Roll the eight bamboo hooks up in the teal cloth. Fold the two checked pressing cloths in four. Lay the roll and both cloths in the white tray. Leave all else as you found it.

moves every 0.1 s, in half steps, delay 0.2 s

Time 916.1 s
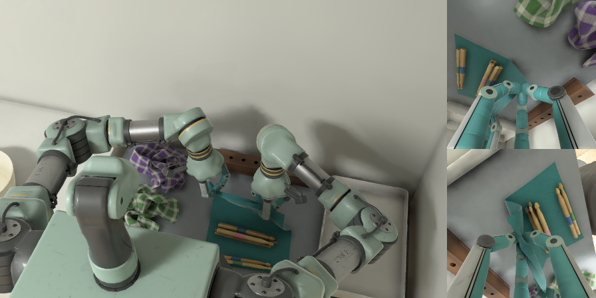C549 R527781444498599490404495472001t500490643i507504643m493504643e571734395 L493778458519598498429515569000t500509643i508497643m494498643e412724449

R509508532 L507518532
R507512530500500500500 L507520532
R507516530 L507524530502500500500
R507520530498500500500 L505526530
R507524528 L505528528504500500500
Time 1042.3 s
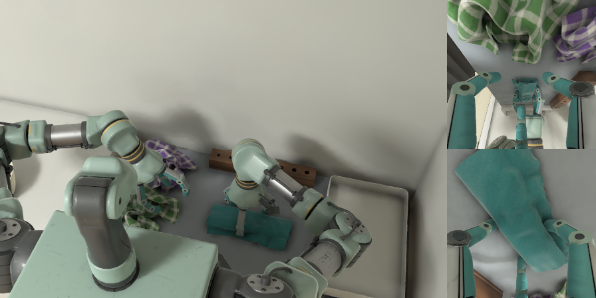C549 R513795447499600499403499474075t500452647i539522646m462522646e562743397 L464775451546588489478524595079t500548647i541476647m458476647e369721442

Ri496498499
Rt500498500i502502500m497502500
Rt500493501i508505501m491506501
Rt500492501i509505501m490506501
hold
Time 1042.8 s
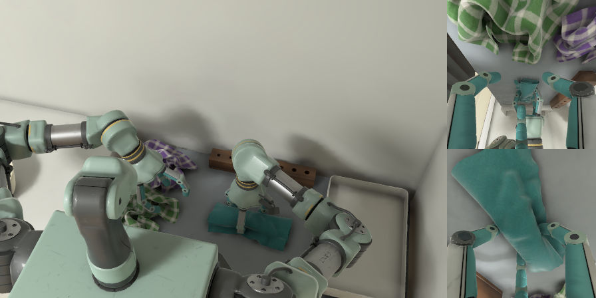C549 R513795447499600499403499474071t500455646i537521646m463521646e562743397 L464775451546588489478524595079t500548647i541476647m458476647e369721442

hold
hold
hold
Rt500502500i497498500m503498500
Rt500506499i492495499m508496499
Rt500501500i499499500m501500500
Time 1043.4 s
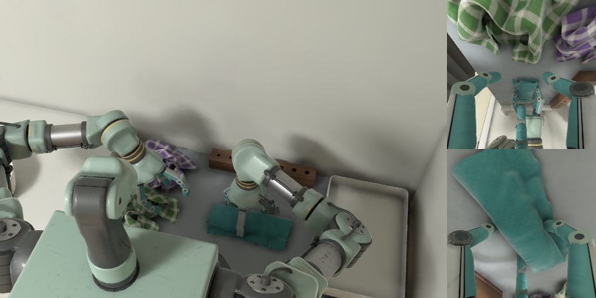C549 R513795447499600499403499474082t500451647i542524647m458524647e562743397 L464775451546588489478524595079t500548647i541476647m458476647e369721442

Rt500505499i494497499m506497499
Rt500509499i490495499m510494499
Rt500511499i488493498m512493498
R498496496t500510499i489494498m511494498
Ri492495499m507497499
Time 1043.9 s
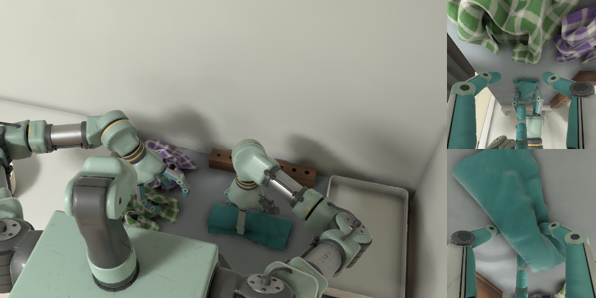C549 R513795447499600499403499474061t500460646i533519646m468518646e562743397 L464775451546588489478524595079t500548647i541476647m458476647e369721442

Rt500502500i496498500m501500500
Rt500499501i499499501m498503501
hold
Ri499499500m498503501
Rt500498500i500500499m498503501
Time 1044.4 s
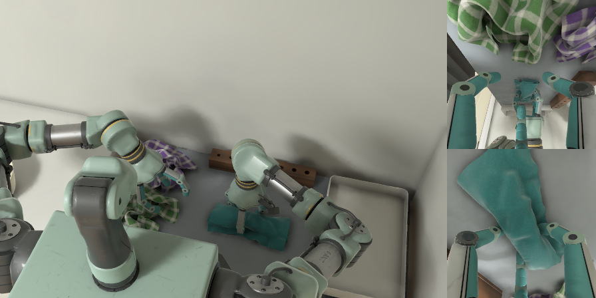C549 R513795447499600499403499474059t500463646i534519647m468517646e562743397 L464775451546588489478524595079t500548647i541476647m458476647e369721442

Rt500498500i501501500m497503501
Rt500498500m498502500
Rt500498500
Rt500501500i499500500m501500500
Rt500505499i494497499m506497499
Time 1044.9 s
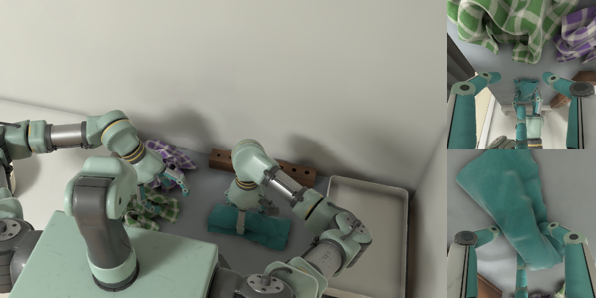C549 R513795447499600499403499474065t500460647i535520647m465520647e562743397 L464775451546588489478524595079t500548647i541476647m458476647e369721442

Rt500508499i490494498m511494498
Rt500510498i488493497m513493497
Ri488493497
Rt500508499i487493497m509497498
Rt500504500i491495499m504500500
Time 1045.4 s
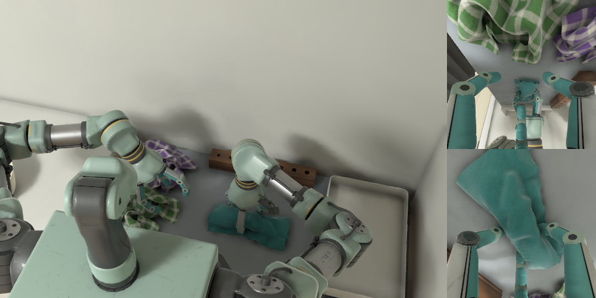C549 R513794447499600499403499474050t500467645i532519646m474513645e562743397 L464775451546588489478524595079t500548647i541476647m458476647e369721442

Ri492496499m501501500
Rt500501500i494496499
Ri494497499m500501500
Rt500500501i495497500m499502501
Rt500498500i496498500m498503501
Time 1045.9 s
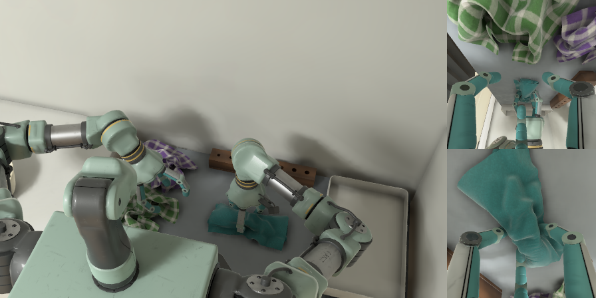C549 R513794447499600499403499474049t500469646i532518646m474513645e562743397 L464775451546588489478524595079t500548647i541476647m458476647e369721442

Rt500497500i497499500m496504501
Ri497498500
Rt500498501i496498500m497504501
Ri498499500m500502501
Rt500504499i494496498m506498499
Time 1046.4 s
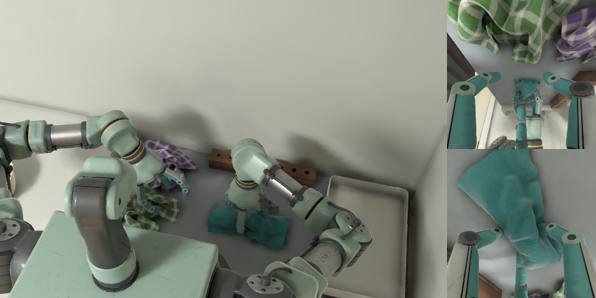C549 R513794447499600499403499474055t500465646i532519647m470516646e562743397 L464775451546588489478524595079t500548647i541476647m458476647e369721442

Rt500508498i489494497m511494497
Rt500509497i488493496m512494496
Rt500506499i491495498m508496498
Rt500503500i495497499m504499500
Rt500498502i499500501m498503502
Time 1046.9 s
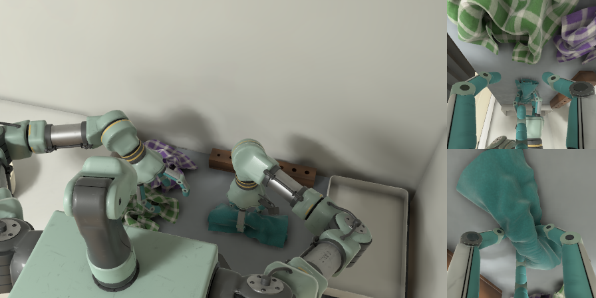C549 R513795447499600499403499474041t500472645i528516645m478511644e562743397 L464775451546588489478524595079t500548647i541476647m458476647e369721442

Ri500500501m497504502
Rm498503501
hold
hold
hold
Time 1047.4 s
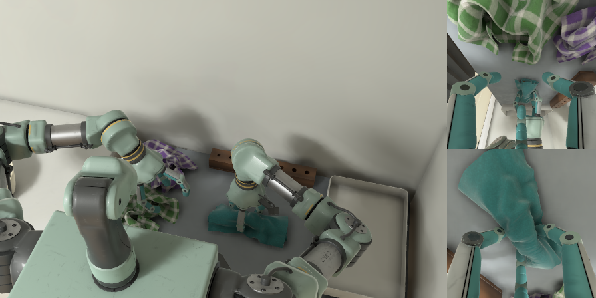C549 R513795447499600499403499474046t500470647i529517646m475513646e562743397 L464775451546588489478524595079t500548647i541476647m458476647e369721442

hold
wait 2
Ri497499500m499502501
Ri497498500
Rt500502500m500501500
Rt500503499i497498499m504499499
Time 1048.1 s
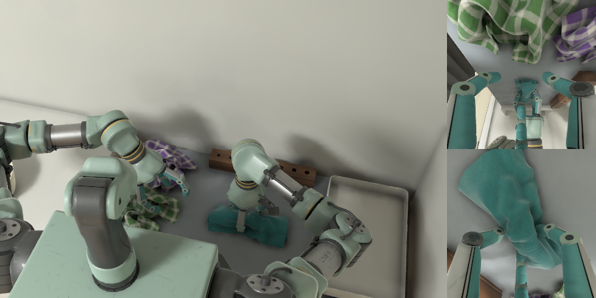C549 R513795447499600499403499474046t500470647i529517647m474514647e562743397 L464775451546588489478524595079t500548647i541476647m458476647e369721442

Rt500507498i491495497m510496497
Rt500511496i486492495m514493495
Rt500511496i485491495m514493495
Rt500509497
Ri487493496
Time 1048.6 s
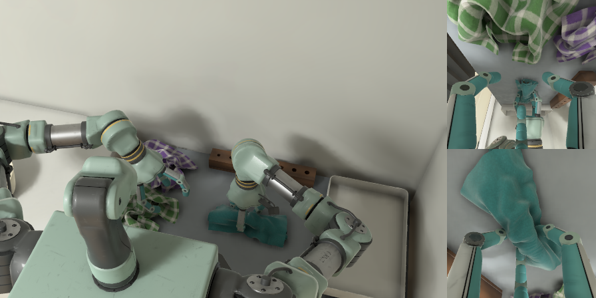C549 R513794447499600499403499474031t500478644i526514645m483508643e562743397 L464775451546588489478524595079t500548647i541476647m458476647e369721442

hold
Rt500505499i488493496m506500499
Ri488493496m506500499
Rt500505499m506500499
Rt500505499i489494497m506500499
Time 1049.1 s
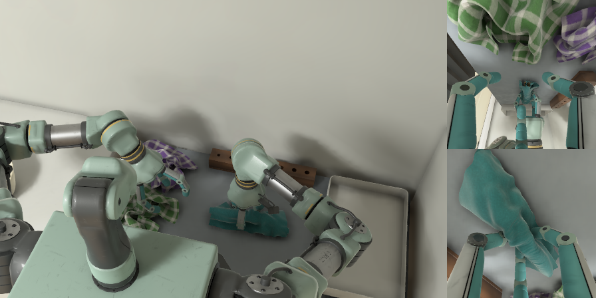C549 R513794447499600499403499474021t500482643i520512644m487505642e562743397 L464775451546588489478524595079t500548647i541476647m458476647e369721442

Rm506499498
Ri491494497
Rt500504499i492495498m505500499
Rt500502500i494496499m502502500
Rt500501500i496497499m500503501
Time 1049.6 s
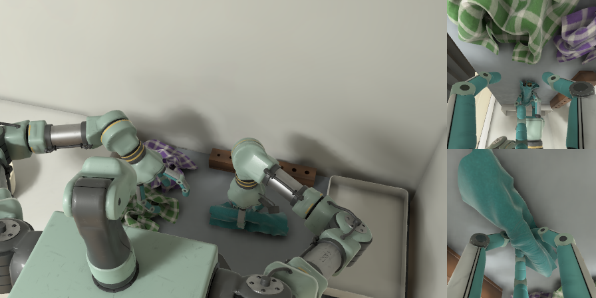C549 R513794447499600499403499474018t500483644i519511644m488504642e562743397 L464775451546588489478524595079t500548647i541476647m458476647e369721442

Rt500500501i497498500m499503502
Rt500499501i498498500m498504503
Rt500498501i498499500m497504503
Ri498499500
Ri499499500m497505503
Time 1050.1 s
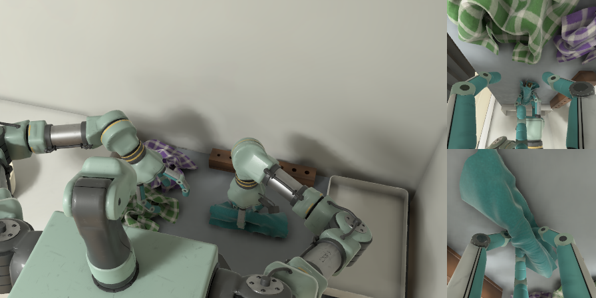C549 R513794447499600499403499474020t500482645i520512646m488504643e562743397 L464775451546588489478524595079t500548647i541476647m458476647e369721442

Rt500499501m496505503
hold
Rt500499501i499499500
hold
hold
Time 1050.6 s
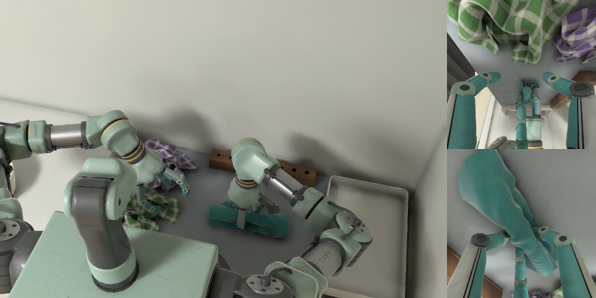C549 R513794447499600500403499474022t500481646i520512646m487505643e562743397 L464775451546588489478524595079t500548647i541476647m458476647e369721442

hold
hold
Ri499499500
hold
hold
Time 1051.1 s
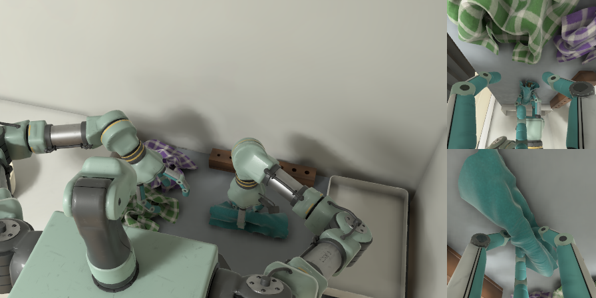C549 R513794447499600500403499474022t500481646i521512646m487505643e562743397 L464775451546588489478524595079t500548647i541476647m458476647e369721442

hold
hold
hold
hold
hold
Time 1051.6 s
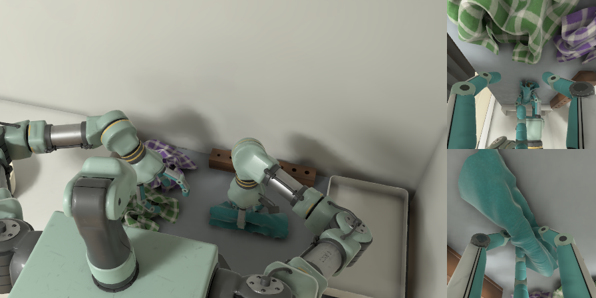C549 R513794447499600500403499474023t500481646i521512646m487505643e562743397 L464775451546588489478524595079t500548647i541476647m458476647e369721442

hold
hold
hold
Ri499499500
hold
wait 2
